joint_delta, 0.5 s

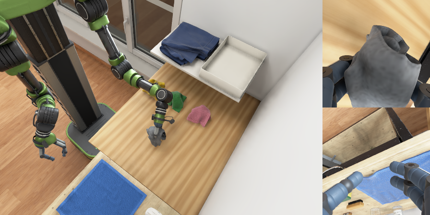R joints 13 -13 145 -43 -107 -95, 376 -362 231, 41 -11 -91, 33 94 4, 37, tips 0 -27 146, 12 27 146, -12 27 146. L joints -1 19 85 55 -74 116, 645 79 137, 17 -33 -93, 40 -84 37, 21, tips 0 19 146, 12 -21 147, -12 -19 147. Torso joints 672. Base. Camera 933 -316 1241, -30 43 -85, 77 64 5

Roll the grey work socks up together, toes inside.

R501499501501500500500t500500500i500500500m500500500 L499500501500500501497t500498500i500502499m500501500 B516515500
